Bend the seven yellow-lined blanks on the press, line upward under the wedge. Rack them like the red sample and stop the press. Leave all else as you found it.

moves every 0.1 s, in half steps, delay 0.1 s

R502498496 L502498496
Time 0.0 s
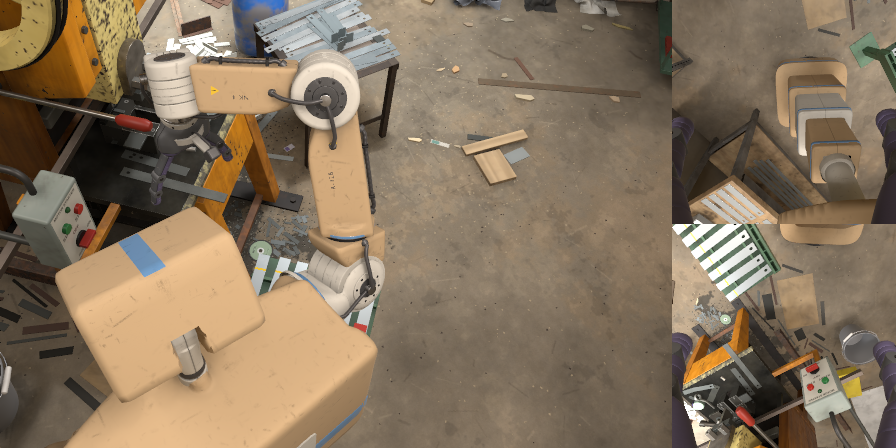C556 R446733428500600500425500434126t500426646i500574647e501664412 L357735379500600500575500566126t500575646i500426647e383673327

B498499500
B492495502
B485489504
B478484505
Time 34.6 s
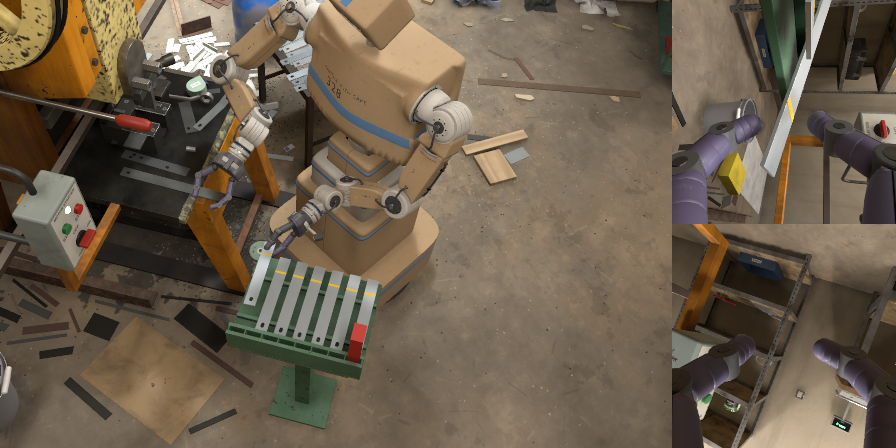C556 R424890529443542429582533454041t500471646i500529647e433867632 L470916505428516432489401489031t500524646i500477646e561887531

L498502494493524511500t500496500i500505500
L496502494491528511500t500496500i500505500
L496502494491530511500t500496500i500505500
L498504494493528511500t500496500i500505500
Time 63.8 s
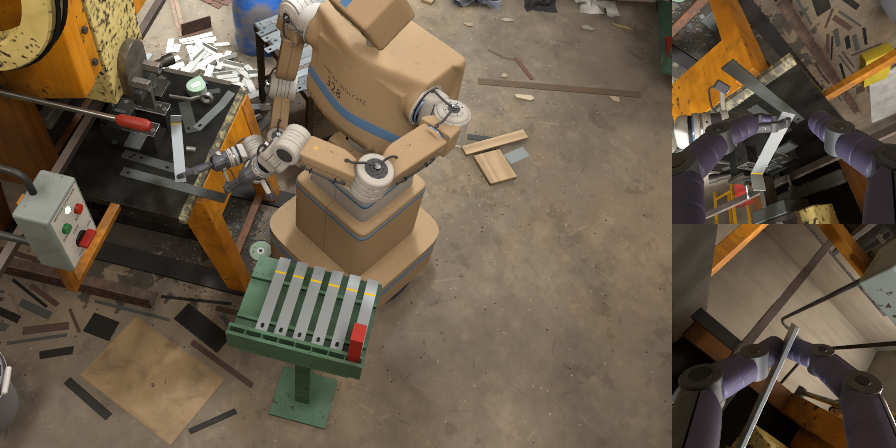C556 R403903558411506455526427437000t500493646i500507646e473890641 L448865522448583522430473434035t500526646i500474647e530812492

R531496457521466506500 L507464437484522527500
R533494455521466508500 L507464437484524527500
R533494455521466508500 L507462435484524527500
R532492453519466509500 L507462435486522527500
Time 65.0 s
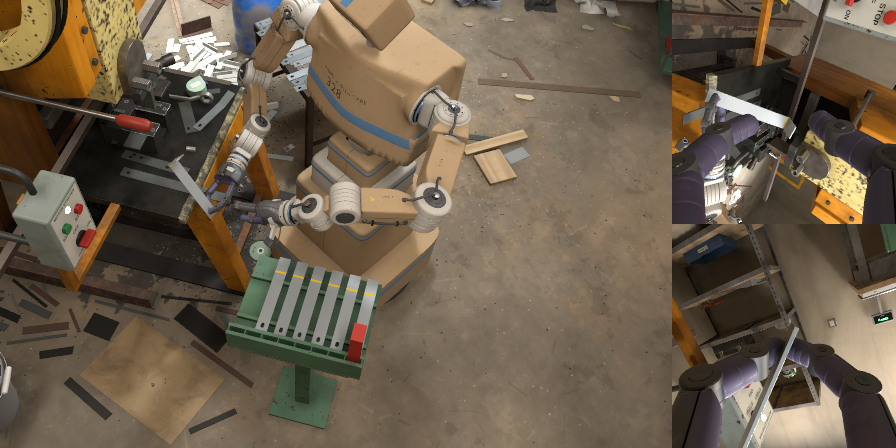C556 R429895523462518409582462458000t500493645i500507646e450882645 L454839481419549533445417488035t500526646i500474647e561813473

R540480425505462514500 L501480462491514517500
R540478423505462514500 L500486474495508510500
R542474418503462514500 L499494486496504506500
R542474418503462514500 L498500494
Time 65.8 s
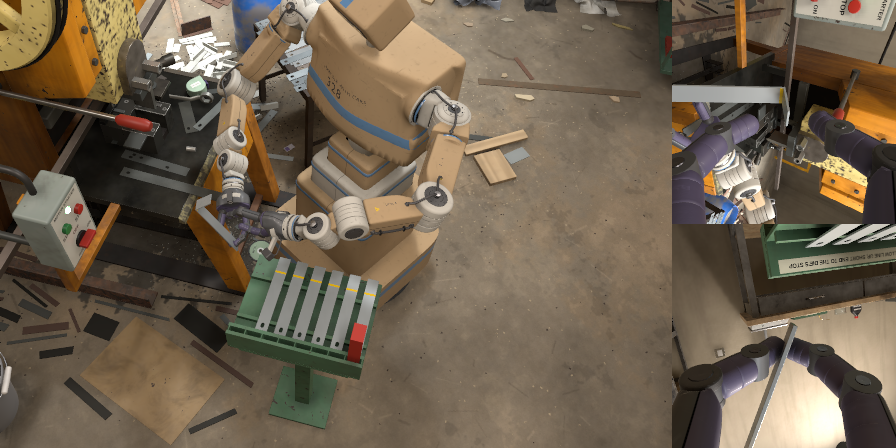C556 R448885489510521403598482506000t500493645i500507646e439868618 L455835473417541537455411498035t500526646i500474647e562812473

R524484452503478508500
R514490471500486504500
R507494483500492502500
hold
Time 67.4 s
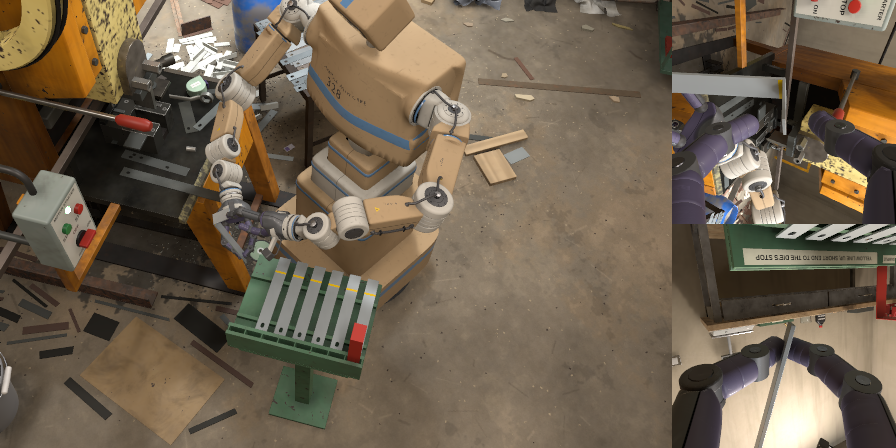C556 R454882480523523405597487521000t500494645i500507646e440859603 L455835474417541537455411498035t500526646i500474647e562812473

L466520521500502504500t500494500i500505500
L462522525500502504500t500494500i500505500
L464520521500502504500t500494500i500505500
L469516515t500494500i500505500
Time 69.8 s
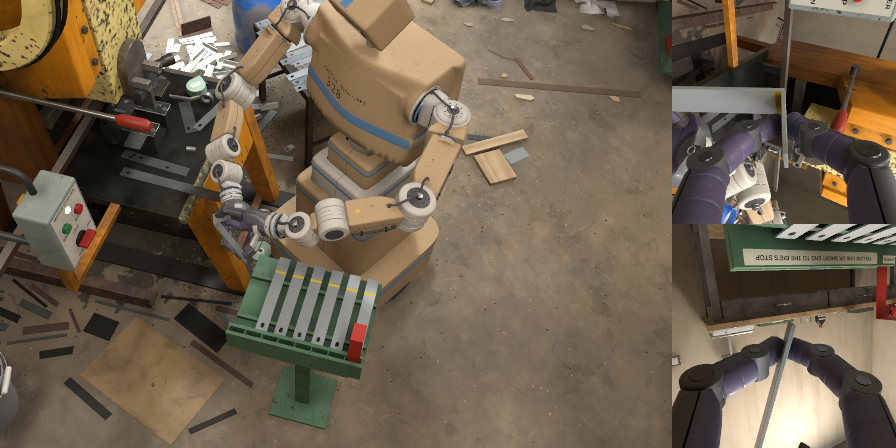C556 R454882480523523405597487521000t500494645i500507646e440859603 L444840480416538539458409499000t500507645i500494645e553816476

hold
R498500502t500520489i500471482
Rt500506497i500491496
R496500502t500499500i500501500
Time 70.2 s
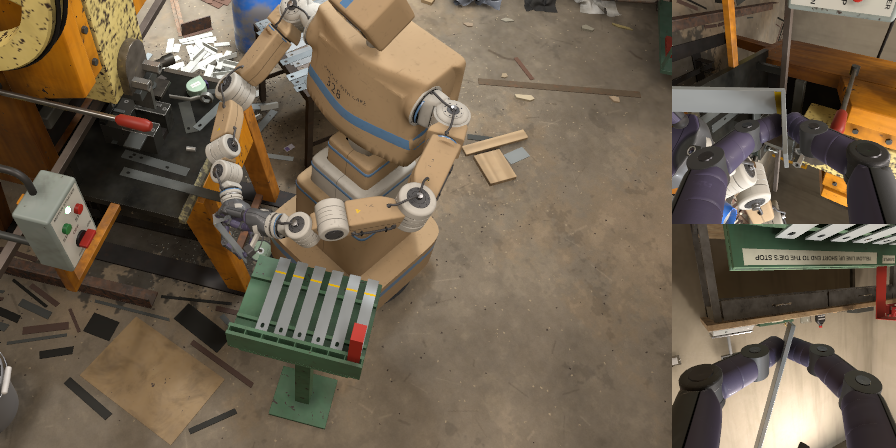C556 R454882480523523405597487521000t500493645i500507646e440859603 L444840480416538539458409499000t500507645i500494645e553816476

R496500502t500497500i500503500
R496500506t500495500i500505500 L496500498500498500500
R495500514t500481500i500518500 L496496498498496500500
R490500527500502502500t500478500i500520500 L498494496498490502500
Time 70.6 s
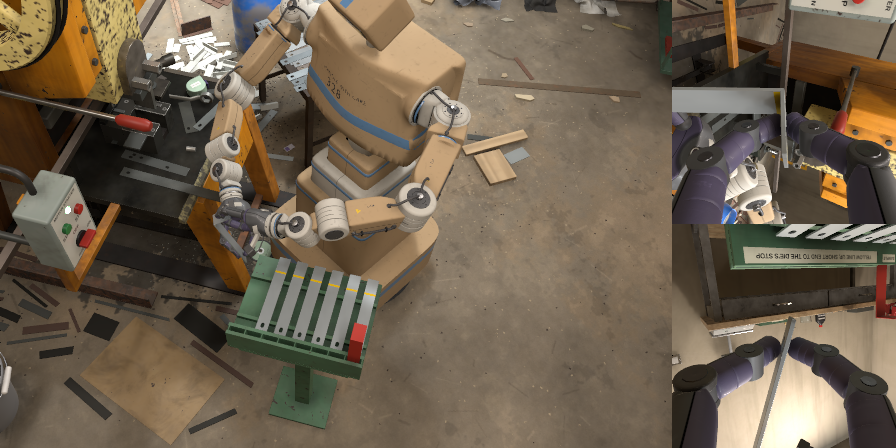C556 R454881481523523405597487521007t500488646i500511646e439859604 L444840480416538539458409498000t500507645i500494645e554816476

R485498539502504502500t500485500i500515500 L501496492496484504500
R478500554504508504500t500495500 L505498488496478506500
R473500564505514508500 L509498485494472506500
R467504569507520511500e478508556 L513504483493468507500
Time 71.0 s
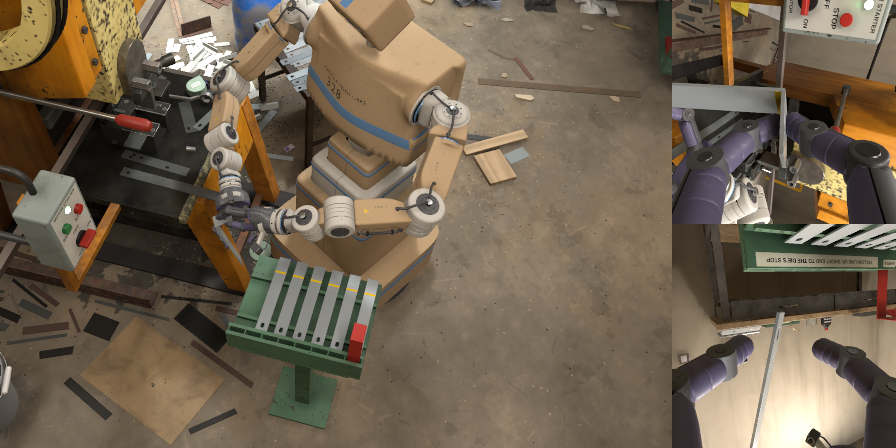C556 R450881490518525405598490516042t500470646i500528647e435861613 L446839478410536526462408496000t500507645i500494645e559819474

R463508567511524515500e482504550 L517512483493464509500
R461514563511528517500 L517514483493462511500
R460518557511530517500 L517516481493462511500
R458518557514532519500 L517516481493462509500
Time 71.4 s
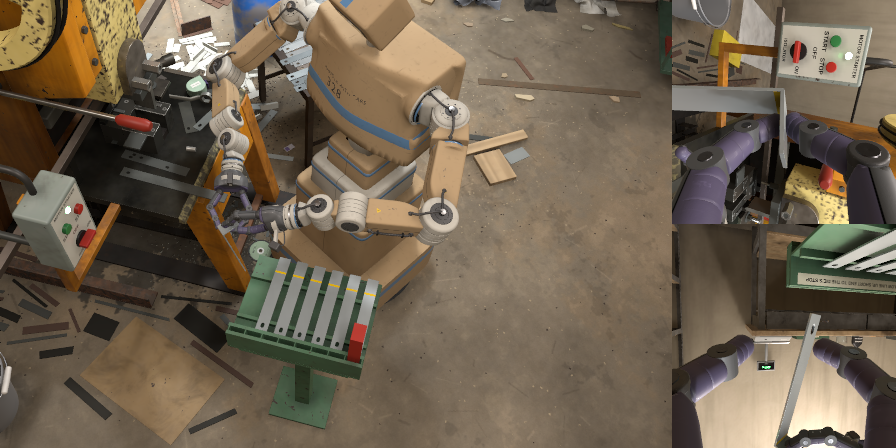C556 R442882504497533406600501497042t500470646i500529647e431864626 L449841473405531500470405492000t500507645i500494645e568824472

R458518555514532519500 L515518481493462509500
R458520554514532519500 L515516481493462509500
R458520552512532519500 L515516481493462509500
R460520551512532519500 L515516481493462509500e510530505
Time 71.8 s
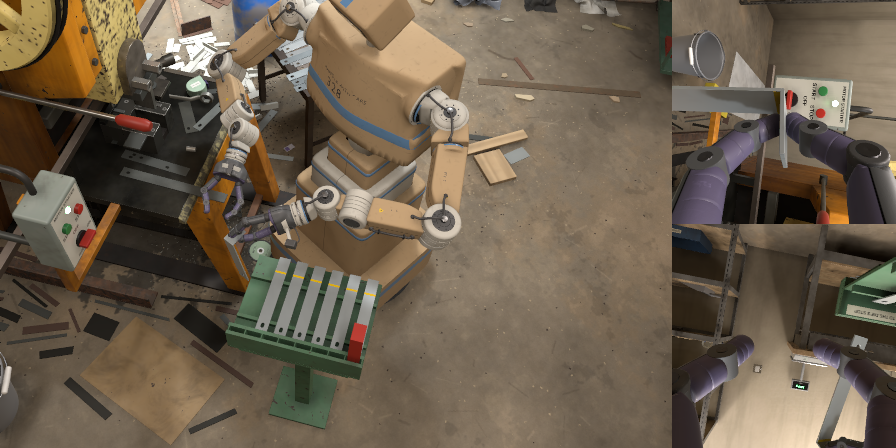C556 R433886517470540413595516475042t500470646i500529647e431866634 L454843468407523472479403489000t500507645i500494645e571831472

R462518549511530517500e502498478 L512518479493462509500e504528506
R465516541511526515500 L510518471493462509500
R470512530509520511500 L507518463493466509500
R478510520507516507500 L502518452493470507500
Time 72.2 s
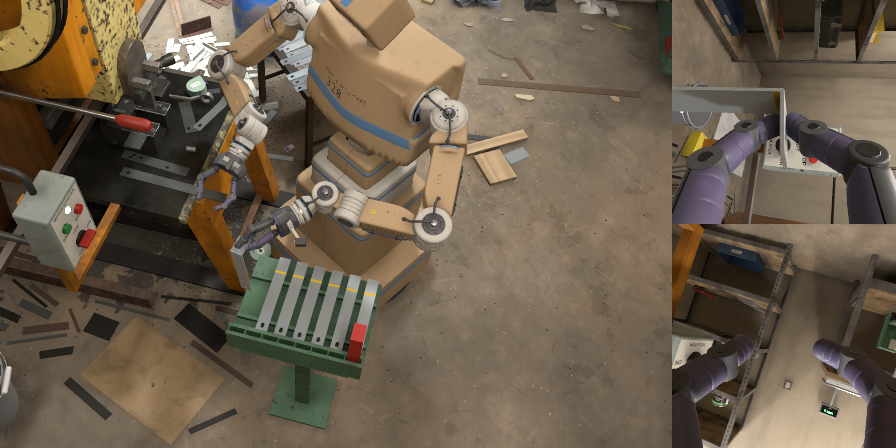C556 R426889527450542424586529459042t500470646i500529647e431866635 L457846463417516447488401490000t500507645i500494645e568837474

R483508509502510506500 L495516442494476504500
R486506503 L489514435496482504500
L485512435496490504500
L485510443498496502500
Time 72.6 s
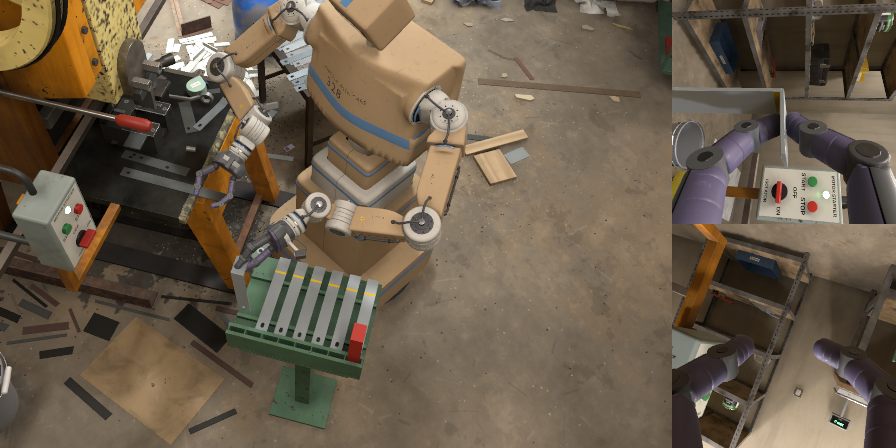C556 R424889530444541428583533455042t500470646i500529647e430865632 L457850450425511434493401492000t500507645i500494645e563839476

L486508455500498500500
L489506469
L493502483
L495502492
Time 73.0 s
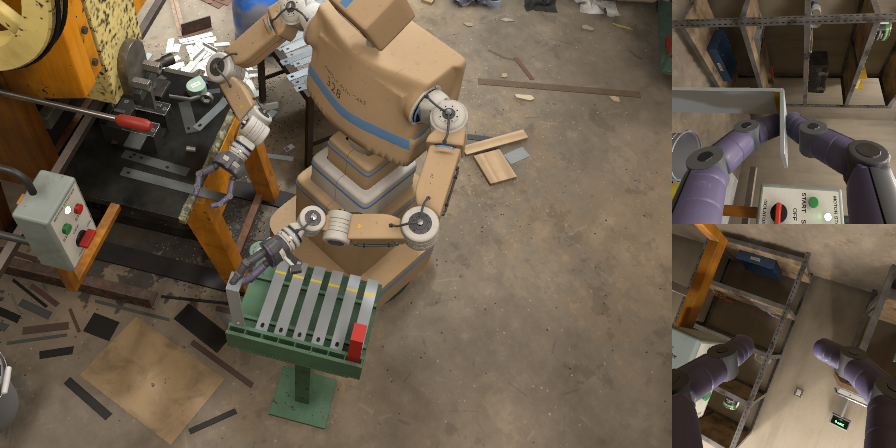C556 R424889529444541428583533455042t500470646i500529647e430865632 L455851441426511433493401492000t500507645i500494645e562839476

hold
hold
hold
hold
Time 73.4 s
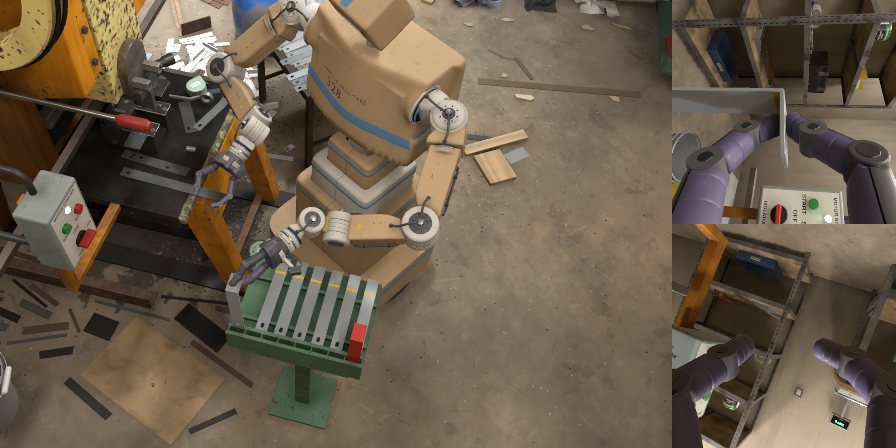C556 R424889529444541428583533455042t500470646i500529647e430865632 L455851441426511433493401492000t500507645i500494645e562839476

hold
R494504496
hold
hold
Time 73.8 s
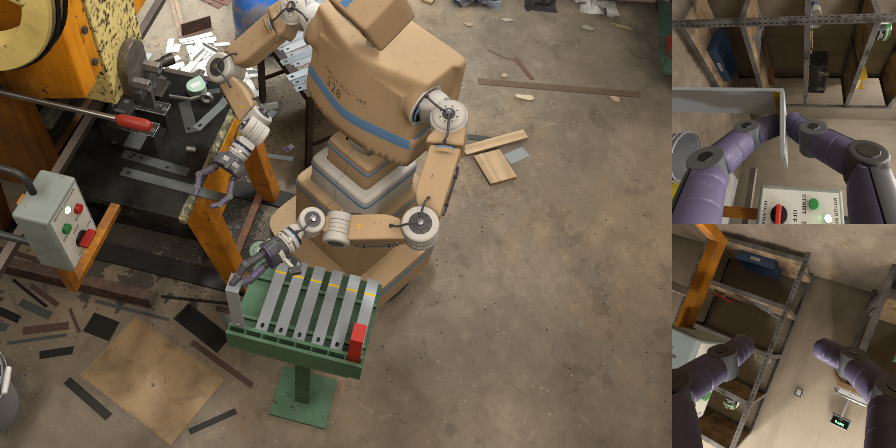C556 R424890529444541428583533455042t500470646i500529647e430865631 L455851441426511433493401492000t500507645i500494645e562839476

hold
hold
hold
hold
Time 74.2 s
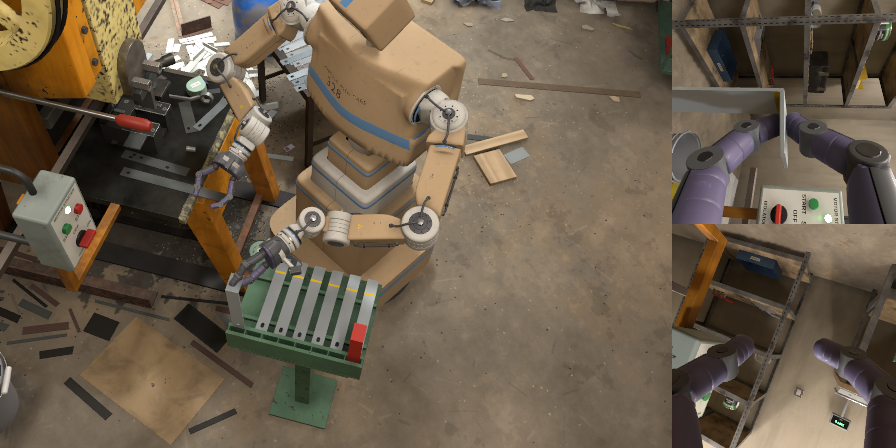C556 R424890529444541428583533455042t500470646i500529647e430865631 L455851441426511433493401492000t500507645i500494645e562839476

hold
hold
hold
hold
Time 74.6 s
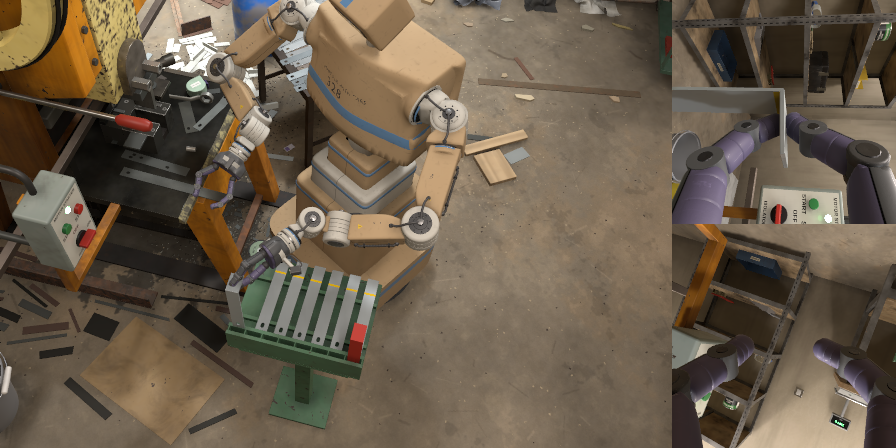C556 R424890529444541428583533455042t500470646i500529647e430865631 L455851441426511433493401492000t500507645i500494645e562839476

hold
hold
L496502500498500502500
L496504500
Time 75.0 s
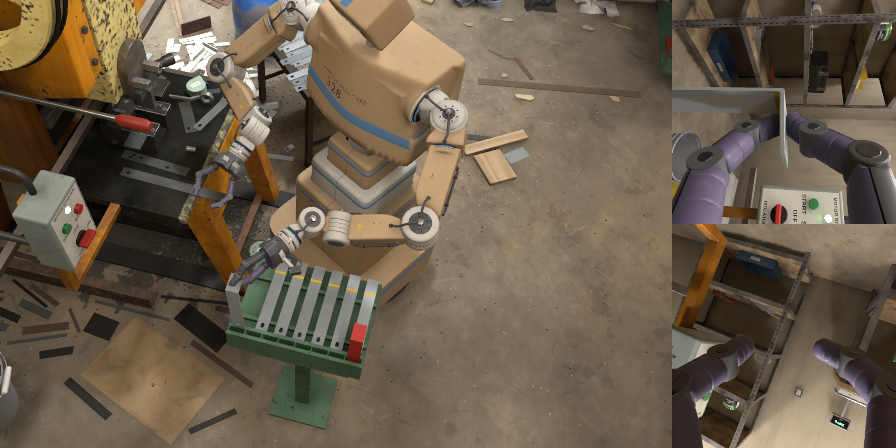C556 R424890529444541428583533455042t500470646i500529647e430865631 L455851441426510433493401492000t500507645i500494645e562839476

L496506500498502502500
L496504498500502504500
L498506498
L498512500
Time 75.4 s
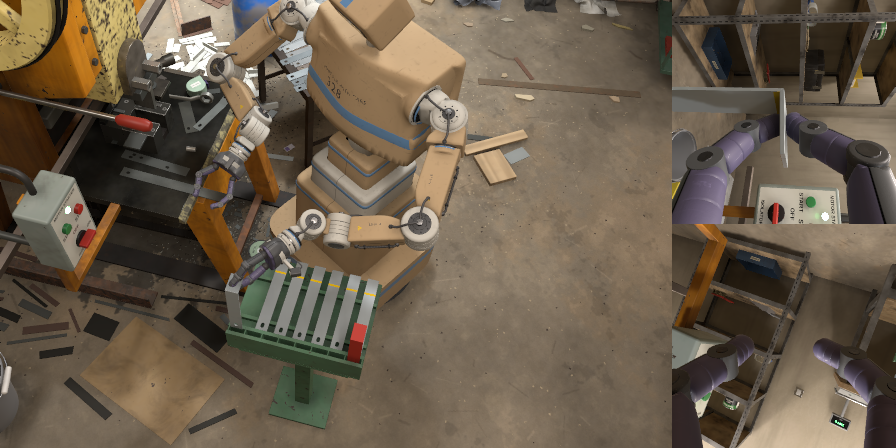C556 R424890529444541428583533455042t500470646i500529647e430865631 L454851441425508434496400492000t500507645i500494645e562840476

L498520500
L496530500
L496540500
L496548502
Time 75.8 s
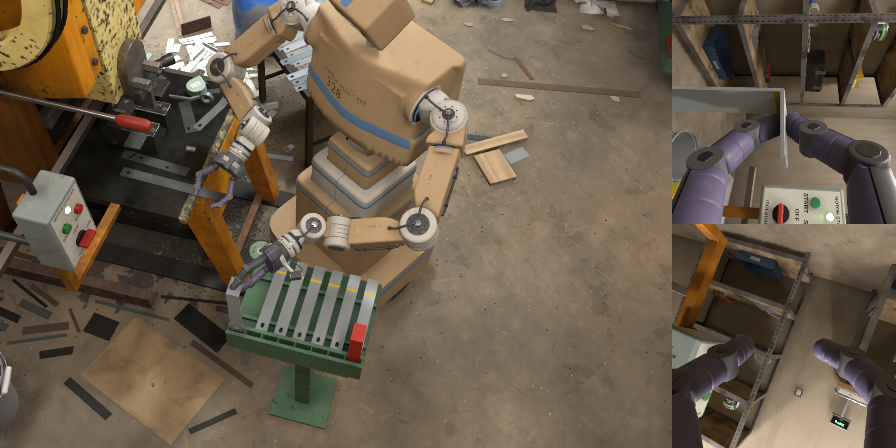C556 R424890529444541428583533455042t500470646i500529647e430865631 L454856441425508434496400492000t500507645i500494645e562841477

L496554500
L498562500
L498556502
L498550504
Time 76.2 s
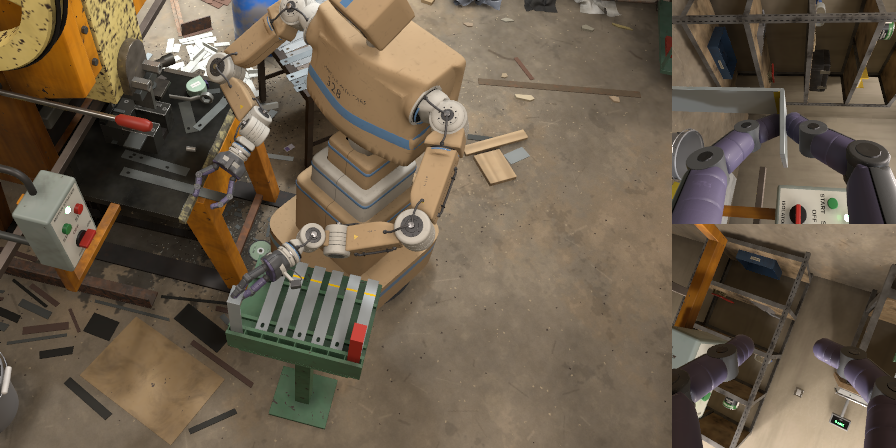C556 R424890529444541428583533455042t500470646i500529647e430865631 L454867441425508434496400492000t500507645i500494645e560846480

L496530502
L496520502
L498508500
hold
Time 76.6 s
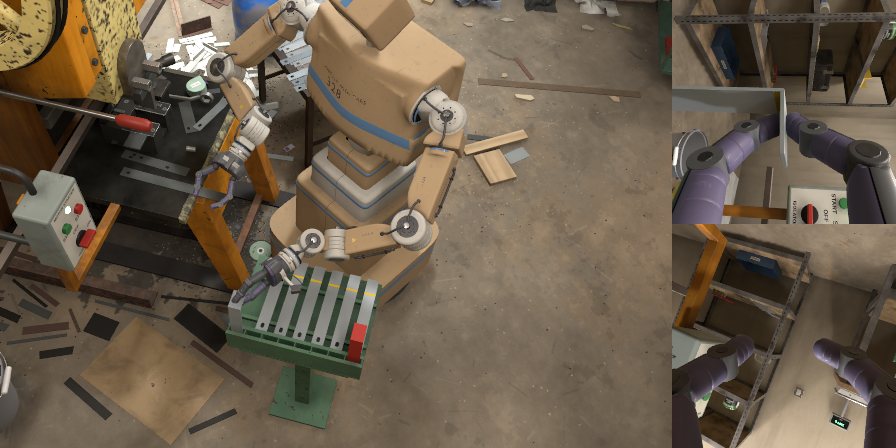C556 R424890529444541428583533455042t500470646i500529647e430865631 L454873441425508434496400492000t500507645i500494645e559850482

hold
hold
hold
L496504500t500484492i500523487
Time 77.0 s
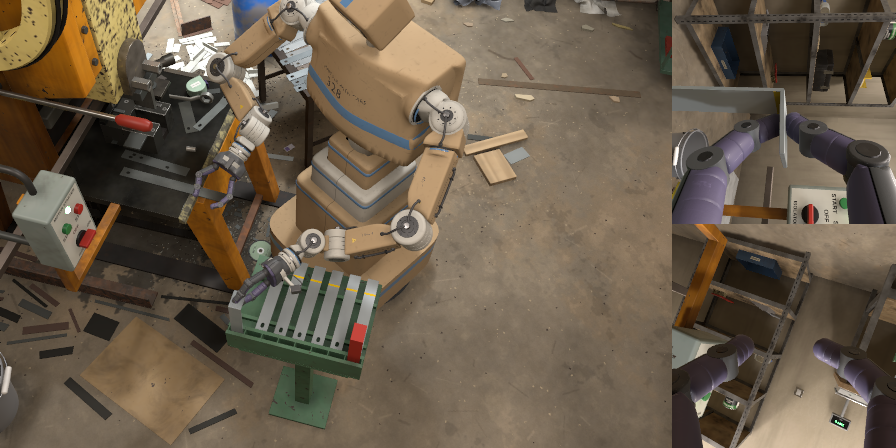C556 R424890529444541428583533455042t500470646i500529647e430865631 L455873441425508434496400492000t500507645i500494645e559850482

Lt500498499i500503499
L498504500t500502500i500498500
Lt500504500i500497500
L502504504t500509500i500491500
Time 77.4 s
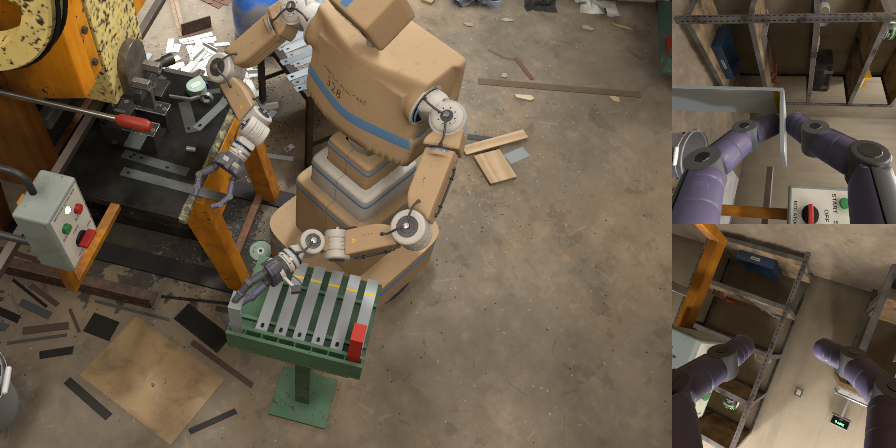C556 R424890529444541428583533455042t500470646i500529647e430865631 L455873441425508434496400492001t500509645i500491646e559850482

L509502511t500517500i500483500
L520502522t500513500i500486500
L533502533500502500500t500507500
L542508551498504500500i500497500
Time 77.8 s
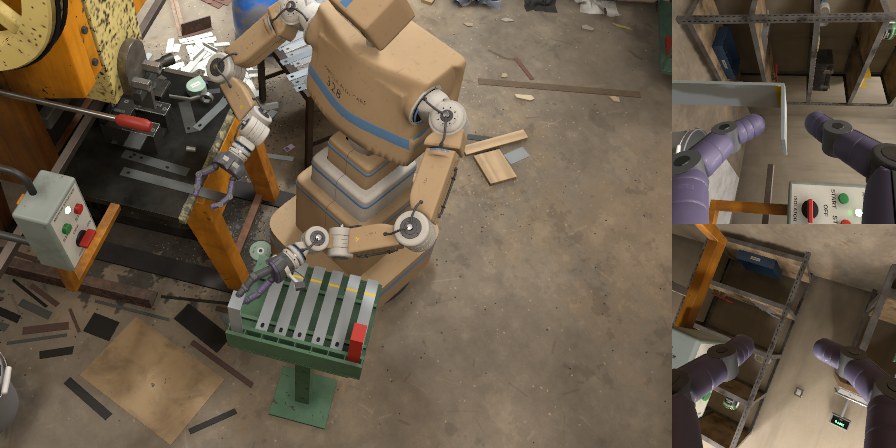C556 R424890529444541428583533455042t500470646i500529647e430865631 L458873445425508434496400492030t500524645i500477646e561850481

L549514566498506500500
L548526576496510502500
L547536583496514504500
L547544591494516504500e537536515
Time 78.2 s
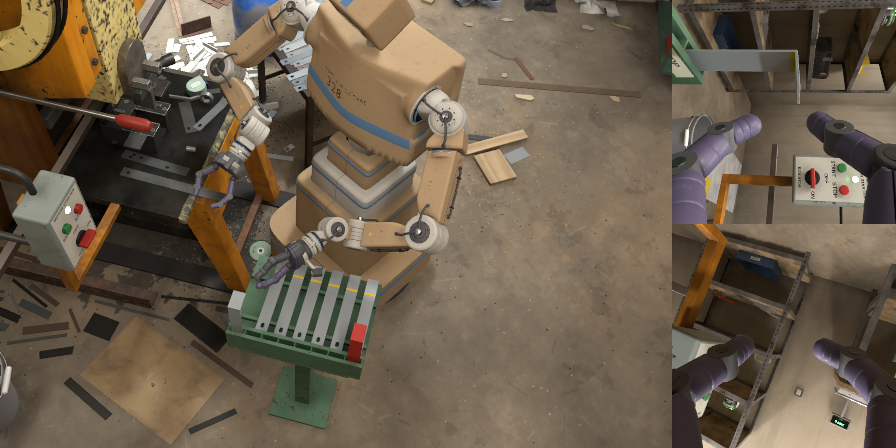C556 R424890529444541428583533455042t500470646i500529647e430865631 L469876459421507439496400494032t500524646i500476646e568853481

L546548593494516504500e542544523
L544550593494516504500e555558536
L541550591494516504500e568562545
L534542578496514504500e566550543
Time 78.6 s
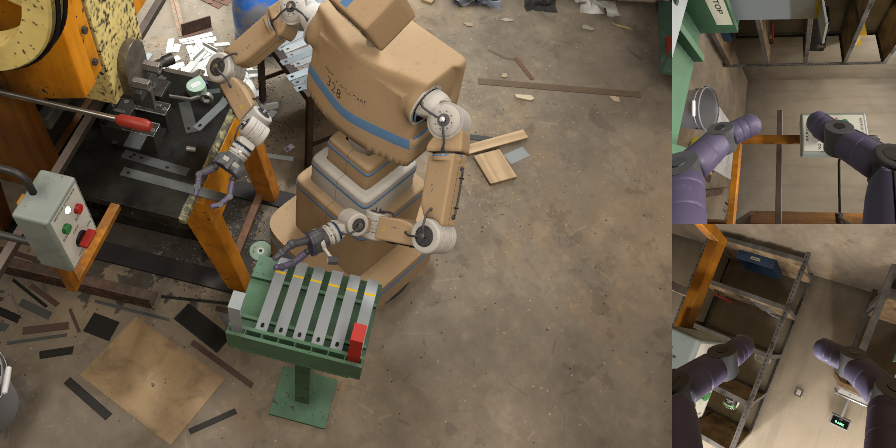C556 R424890529444541428583533455042t500470646i500529647e430865631 L477884476415503447498400497032t500524646i500476646e575863486

L527534560496512504500e557536536
L517524543496508502500e542520521
L510516525498506500500
R492502499 L503508512
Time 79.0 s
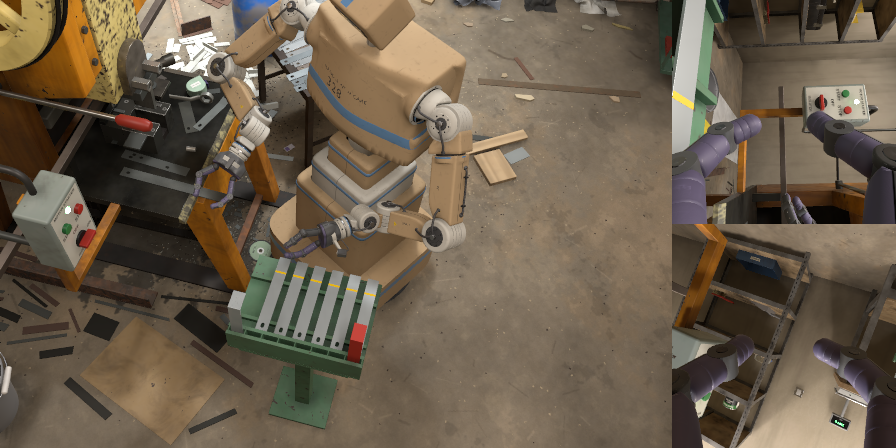C556 R424890529444541428583533455042t500470646i500529647e431865631 L484891490411500455500400500032t500524646i500476646e584872494

hold
hold
hold
hold
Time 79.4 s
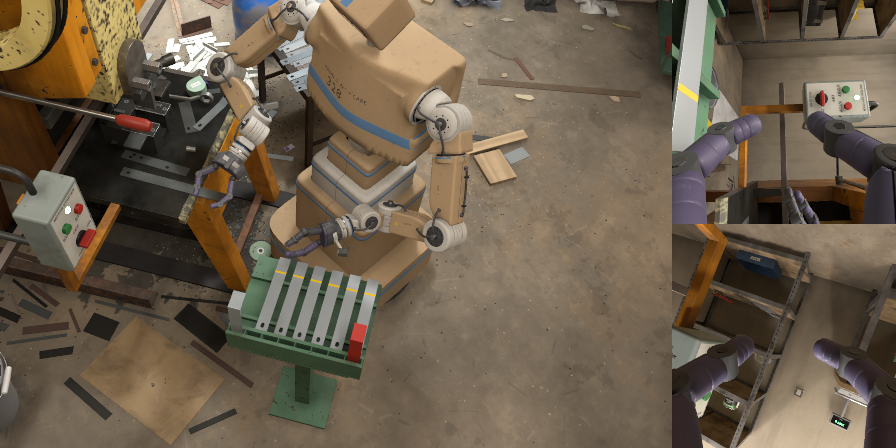C556 R424889529444541428583533455042t500470646i500529647e430865632 L485892491410500456500400500032t500524646i500476646e585873495

hold
hold
hold
hold
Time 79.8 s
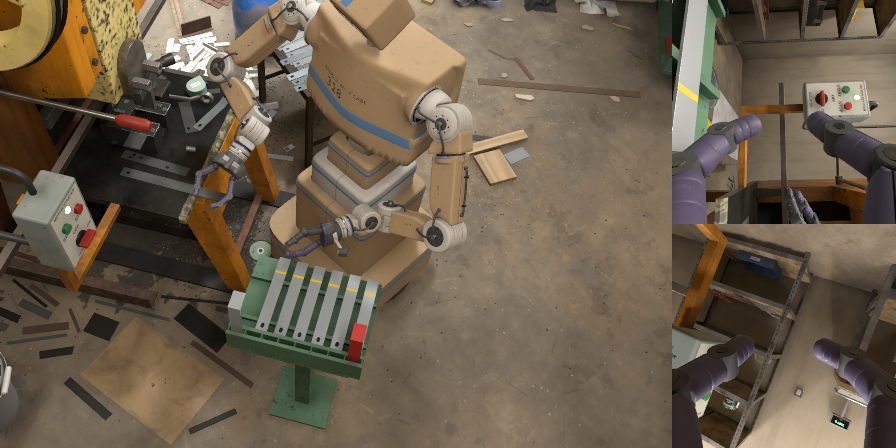C556 R424889529444541428583533455042t500470646i500529647e430865632 L485892491410500456500400500032t500524646i500476646e585873495

hold
hold
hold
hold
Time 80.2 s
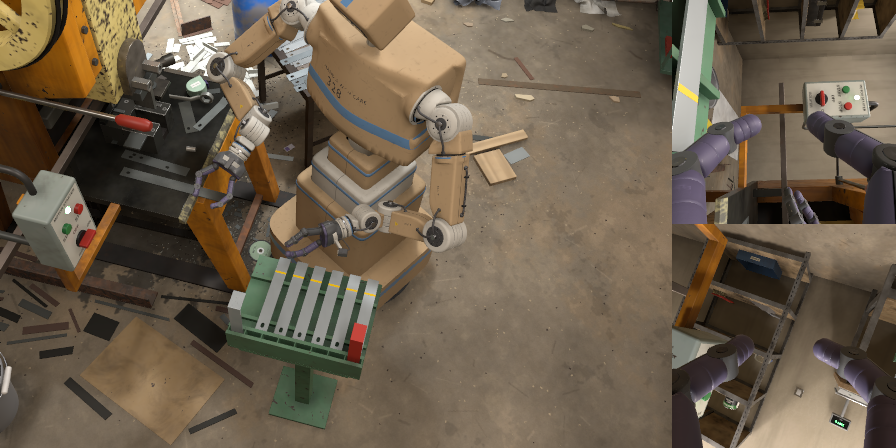C556 R424889529444541428583533455042t500470646i500529647e430865632 L485892491410500456500400500032t500524646i500476646e585872495

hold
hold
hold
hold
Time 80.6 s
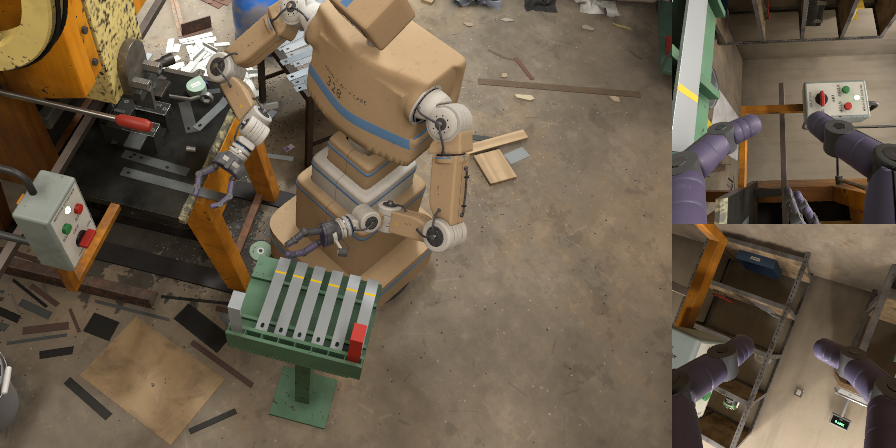C556 R424889529444541428583533455042t500470646i500529647e430865632 L485892491410500456500400500032t500524646i500476646e585872495

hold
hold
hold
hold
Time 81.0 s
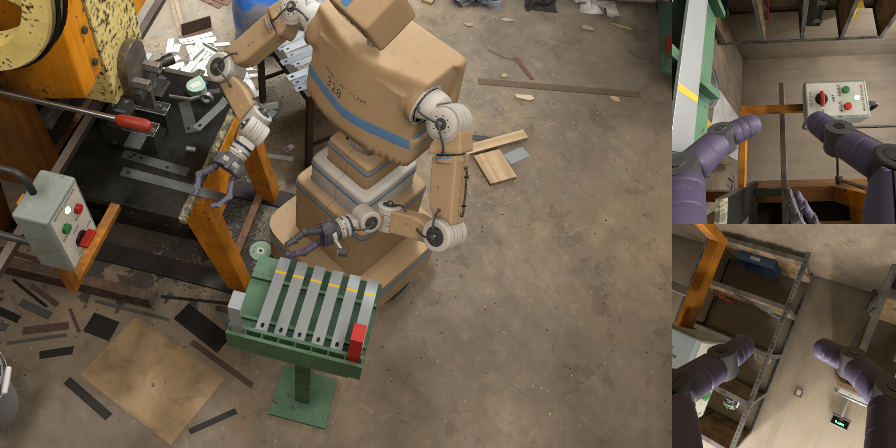C556 R424889529444541428583533455042t500470646i500529647e430865632 L485892491410500456500400500032t500524646i500476646e585872495

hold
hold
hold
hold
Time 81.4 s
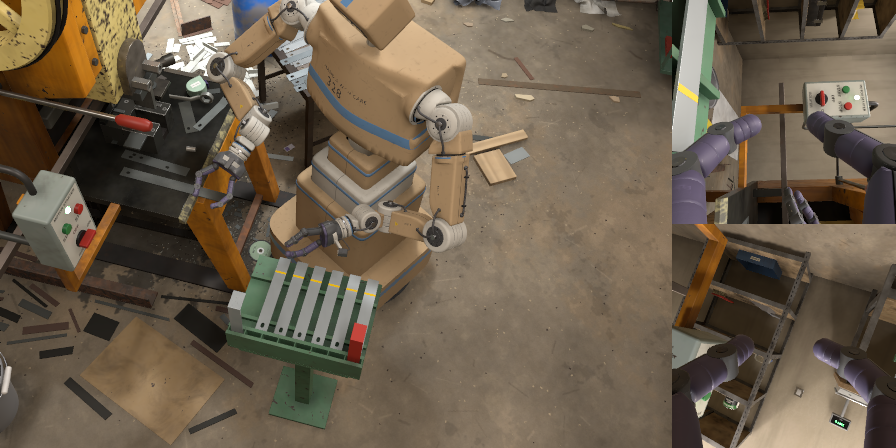C556 R424889529444541428583533455042t500470646i500529647e430865632 L485892491410500456500400500032t500524646i500476646e585872495

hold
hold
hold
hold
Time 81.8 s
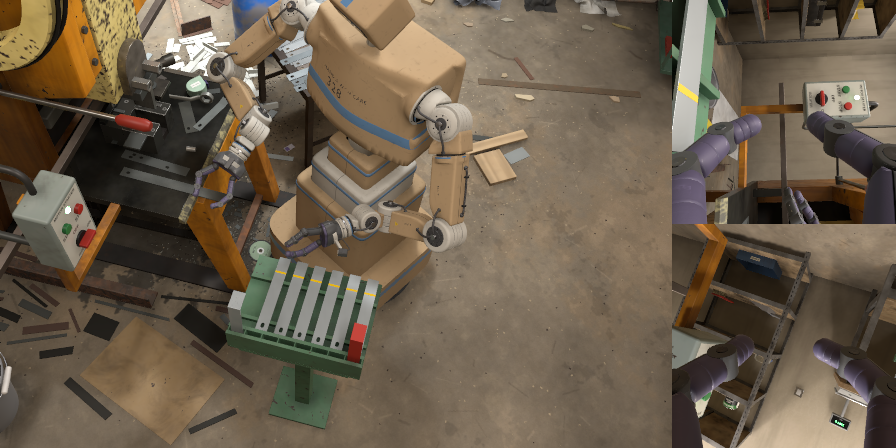C556 R424889529444541428583533455042t500470646i500529647e430865632 L485892491410500456500400500032t500524646i500476646e585872495

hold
L499510512
L500520524500502500500
L501536538500504498500e520520528
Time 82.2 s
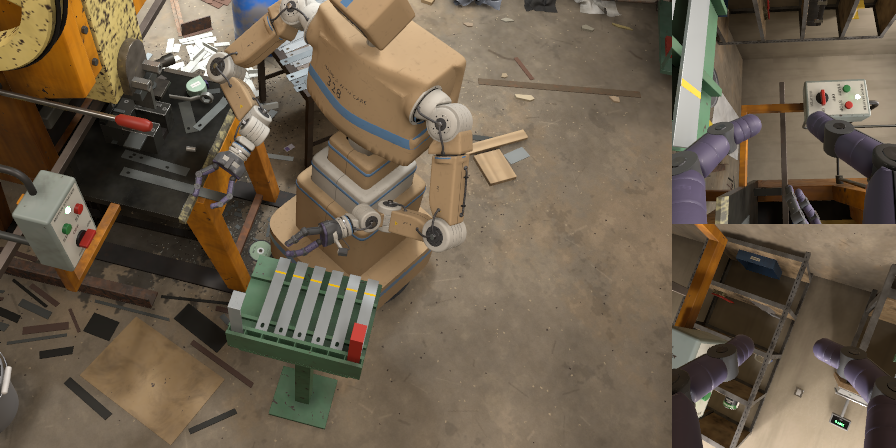C556 R424889529444541428583533455042t500470646i500529647e430865632 L485893493410500456500400500032t500524646i500476646e585873495

L502550544e521528538
L503566540502502498500
L500570526
L499568512502494496500
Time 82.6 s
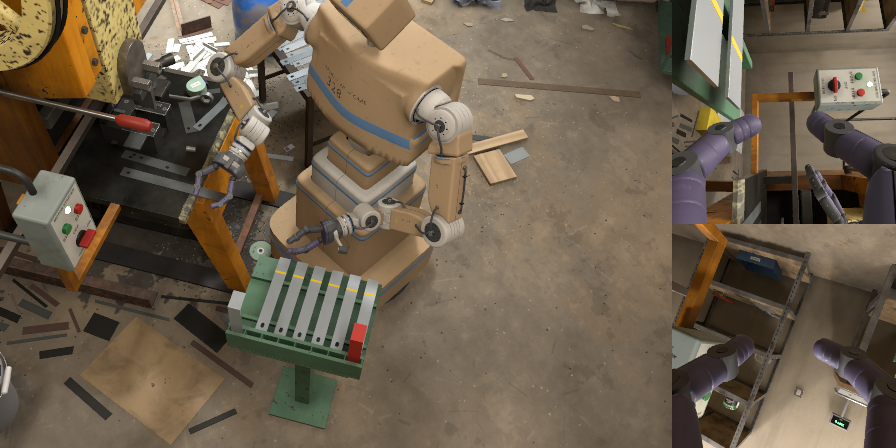C556 R424889529444541428583533455042t500470646i500529647e430865632 L486904501409501458499400499032t500524646i500476646e586879503

L496554498502484494500
L489536483503476492500
L483516467505472492500e487516535
L480506455507472491500e488510525
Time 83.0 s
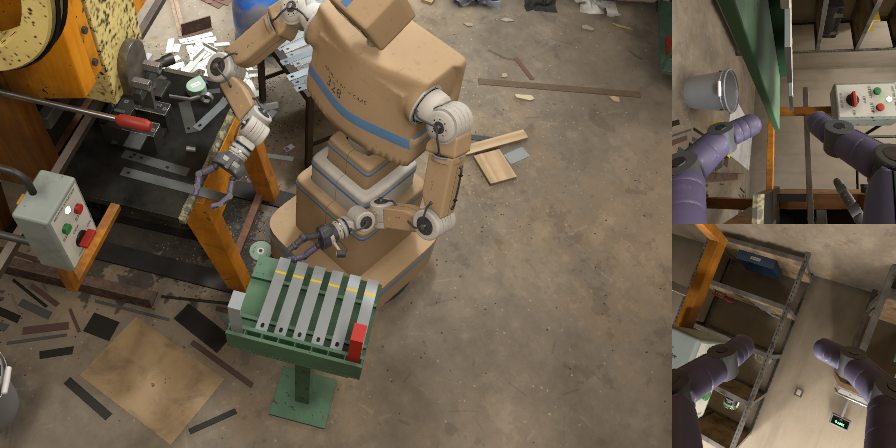C556 R424889529444541428583533455042t500470646i500529647e430865632 L485914499415505447496400497032t500524646i500476646e582884512

L480504451505474492500e481504514
L481504459504480494500
L485506469504486496500
L490516481502492498500
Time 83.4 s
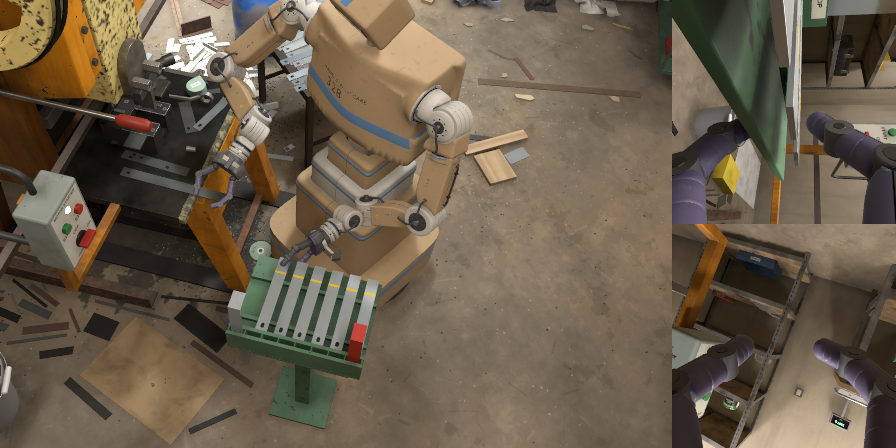C556 R424890529444541428583533455042t500470646i500529647e431865631 L481914489426511434492401493032t500524646i500476646e576886517

L493524491
L496526496
L498522500t500498500
L498514502t500497500
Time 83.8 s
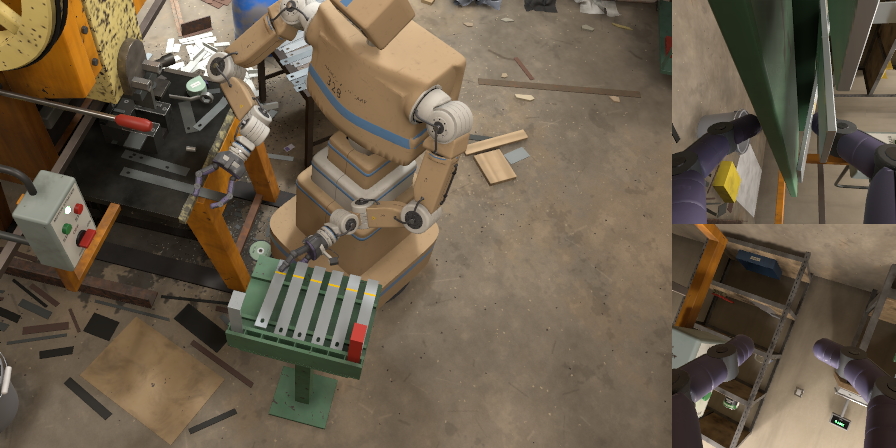C556 R424889529444541428583533455042t500470646i500529647e431865631 L481918487427511432492401492035t500527646i500476646e573886519

L500508506t500495500
L501508514t500493499
L504508524t500492499
L507510536t500491498
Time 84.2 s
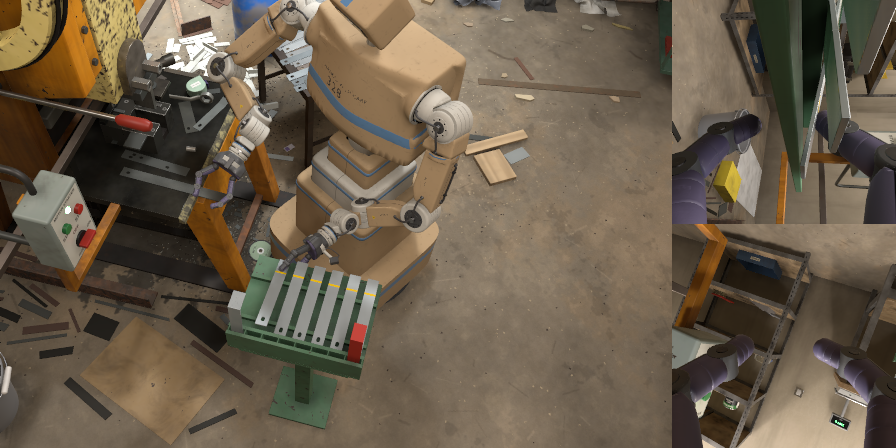C556 R424889529444541428583533455042t500470646i500529647e431865631 L481919489427511432492401492037t500530647i500476646e573887521

L509512541t500490498
L509512541
L507512538t500490498e520510528
L505510532t500490497
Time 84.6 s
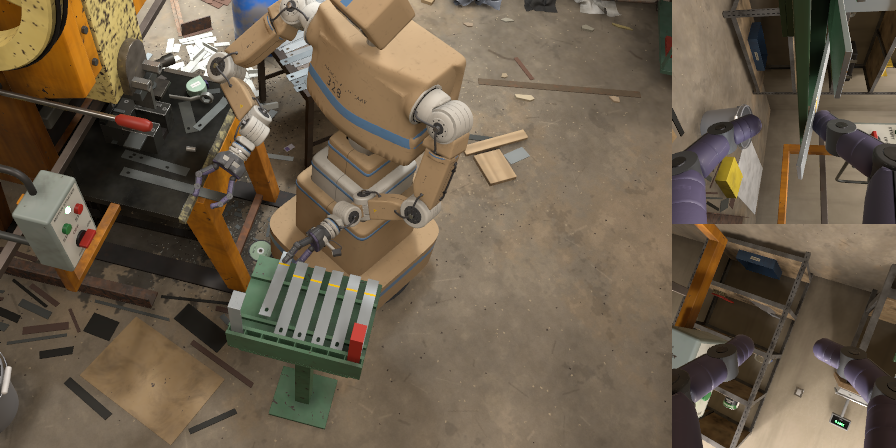C556 R424889529444541428583533455042t500470646i500529647e431865631 L483920497427511432492401492035t500527647i500476646e574888525

L504506524t500490497
L503490512500504498500t500490497e528500494
L500476504500506500500e539500483
L500478500e531498483
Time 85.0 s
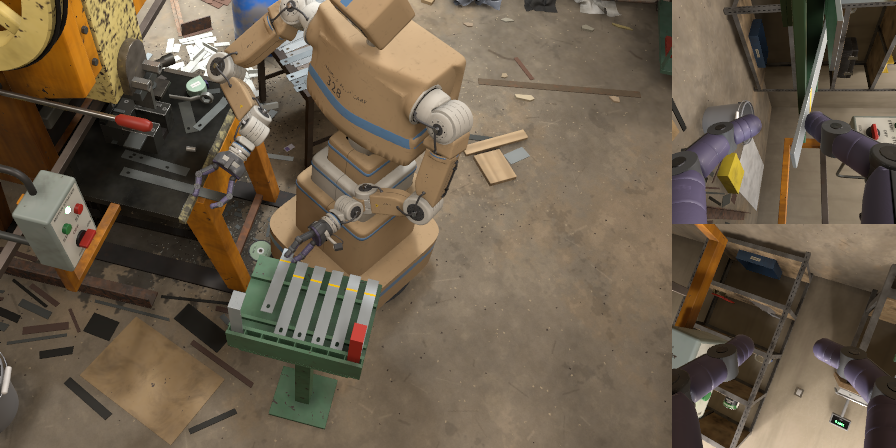C556 R424889529444541428583533455042t500470646i500529647e431865631 L484919500426512433491401492027t500520645i500476646e576889529

Lt500503501
L498498500t500506502
Lt500507502
hold
